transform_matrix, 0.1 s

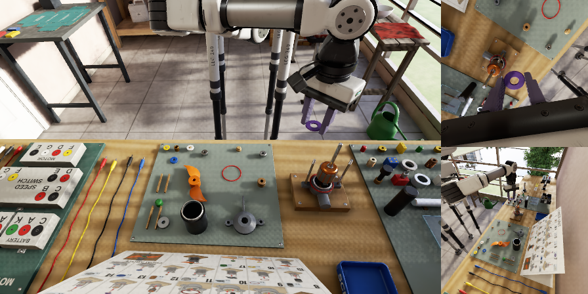R 678 134 229, 0 0 -100, -70 -71 0, 36. Base. Camera 1071 -28 582, -67 -9 -74, -7 100 -6
matrix: 0.712 -0.703 0.002 0.678 -0.703 -0.712 -0.002 0.134 0.003 0.000 -1.000 0.229; gripper: 0.036
base: 0.000 0.000 0.000

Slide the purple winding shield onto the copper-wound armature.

matrix: 0.712 -0.702 0.007 0.703 -0.702 -0.712 -0.001 0.170 0.006 -0.004 -1.000 0.258; gripper: 0.034
